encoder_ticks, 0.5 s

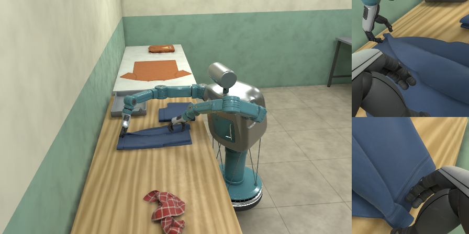R joints 110 43 -84 56 90 -62 -47, 749 -373 33, 19 -36 -91, 63 76 -17, 47, tips 15 16 124, 21 78 125, 4 78 125. L joints 140 6 -114 108 78 -31 75, 476 -128 58, -12 -19 -97, -71 71 -5, 50, tips 15 -14 125, 21 -77 125, 4 -81 125. Torso joints 110. Base. Camera 1515 1158 1018, -55 -69 -46, -77 63 -2
3300,2533,1091,2682,3066,1346,1513,47,15,16,124,21,78,125,4,78,125,3646,2121,751,3277,2940,1692,2898,50,15,-14,125,21,-77,125,4,-81,125,110,0,0,2048

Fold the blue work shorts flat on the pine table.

3302,2534,1091,2684,3066,1345,1515,47,15,15,124,21,78,125,4,78,125,3651,2155,750,3295,2989,1759,2729,39,15,-19,125,21,-73,125,4,-75,125,109,0,0,2048
